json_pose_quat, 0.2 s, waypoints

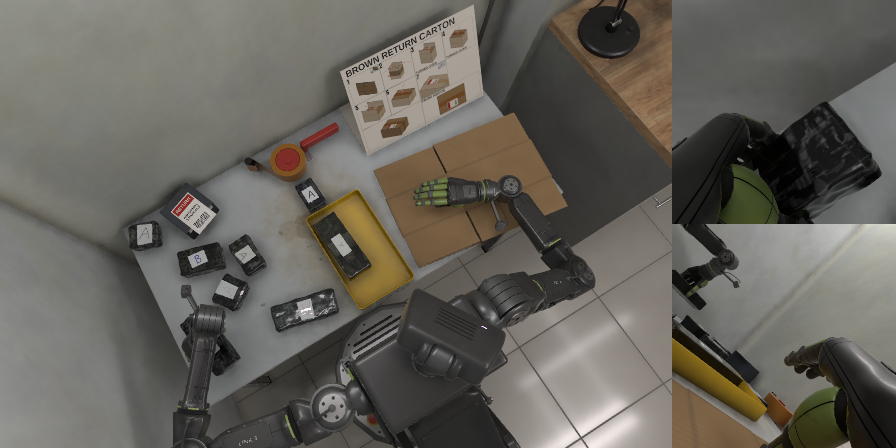R 371 -274 73, 45 70 -55, 13 56 82, 96, tips 15 -15 120, 21 106 124, 4 106 125, -13 107 122, -28 104 102. L 348 439 97, -1 -18 -98, 11 -98 18, 64, tips 16 -4 125, 21 -83 125, 4 -83 125, -13 -83 122, -27 -85 110. Base. Camera 52 121 1482, 27 -9 -96, -51 -86 -6
{"right": {"position": [0.371, -0.274, 0.073], "rotation": [0.176, 0.164, 0.866, 0.438], "gripper": 0.096, "thumb": [0.015, -0.015, 0.120], "index": [0.021, 0.106, 0.124], "middle": [0.004, 0.106, 0.125], "ring": [-0.013, 0.107, 0.122], "little": [-0.028, 0.104, 0.102]}, "left": {"position": [0.348, 0.439, 0.097], "rotation": [0.089, 0.994, 0.056, -0.008], "gripper": 0.064, "thumb": [0.016, -0.004, 0.125], "index": [0.021, -0.083, 0.125], "middle": [0.004, -0.083, 0.125], "ring": [-0.013, -0.083, 0.122], "little": [-0.027, -0.085, 0.110]}, "base": [0.000, 0.000, 0.000]}

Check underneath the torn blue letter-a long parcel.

{"right": {"position": [0.372, -0.274, 0.072], "rotation": [0.176, 0.165, 0.865, 0.441], "thumb": [0.017, -0.016, 0.120]}, "left": {"position": [0.363, 0.382, 0.122], "rotation": [0.192, 0.981, 0.011, -0.017], "gripper": 0.050, "thumb": [0.017, -0.037, 0.121], "index": [0.021, -0.062, 0.122], "middle": [0.004, -0.071, 0.123], "ring": [-0.012, -0.078, 0.121], "little": [-0.028, -0.085, 0.109]}}
